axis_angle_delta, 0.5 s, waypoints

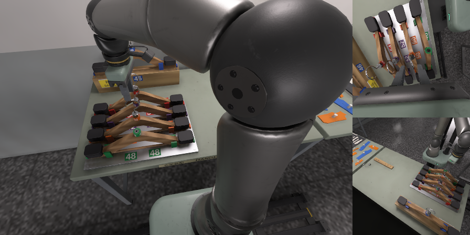R 414 231 265, 1 1 -100, -98 21 -1, 32. Base. Camera 7 138 627, 61 -10 -79, -16 -99 0

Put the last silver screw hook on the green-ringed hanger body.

position: 0.0 0.0 0.0; rotation: -0.94 0.21 0.28 0.5
base: 0.0 -6.3 0.0
